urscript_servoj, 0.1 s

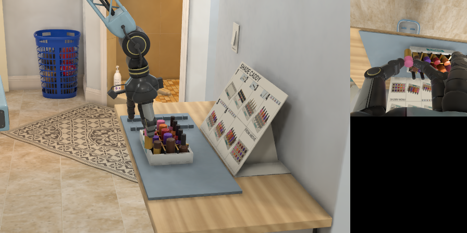R joints 57 25 36 125 -20 27 -93, 575 -215 147, 18 3 -98, 7 100 5, 19, tips 0 -22 175, 30 111 168, 0 20 177, -30 109 168. Torso joints 547. Camera 104 -1649 738, 34 88 -34, 94 -35 4
servoj([0.9882, 0.4438, 0.6356, 2.1740, -0.3464, 0.4687, -1.6194])
rq_move(223)
set_thumb([0.000, -0.022, 0.175])
set_index([0.030, 0.111, 0.168])
set_middle([0.000, 0.020, 0.177])
set_ring([-0.030, 0.109, 0.168])
set_torso([0.547])

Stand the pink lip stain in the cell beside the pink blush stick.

servoj([0.8954, 0.3967, 0.6390, 2.1806, -0.3705, 0.4877, -1.3227])
rq_move(248)
set_thumb([0.000, -0.012, 0.171])
set_index([0.030, 0.104, 0.172])
set_middle([0.000, 0.004, 0.171])
set_ring([-0.030, 0.101, 0.173])
